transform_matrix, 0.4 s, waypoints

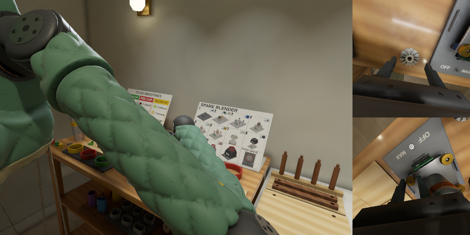R 386 -493 68, -1 0 -100, 63 78 0, 30. L 380 -291 47, 0 -1 -100, -29 -96 1, 74. Base. Camera -314 -654 524, 93 25 -28, 27 -96 3
right matrix: -0.779 0.627 -0.010 0.386 0.627 0.779 0.004 -0.493 0.011 -0.003 -1.000 0.068; gripper: 0.030
left matrix: 0.958 -0.286 -0.001 0.380 -0.286 -0.958 -0.006 -0.291 0.000 0.006 -1.000 0.047; gripper: 0.074
base: 0.000 0.000 0.000

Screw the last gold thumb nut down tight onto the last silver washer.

right matrix: -0.963 -0.270 -0.013 0.386 -0.270 0.963 0.010 -0.493 0.010 0.013 -1.000 0.068
left matrix: 0.958 -0.286 -0.002 0.380 -0.286 -0.958 -0.006 -0.290 0.000 0.007 -1.000 0.048
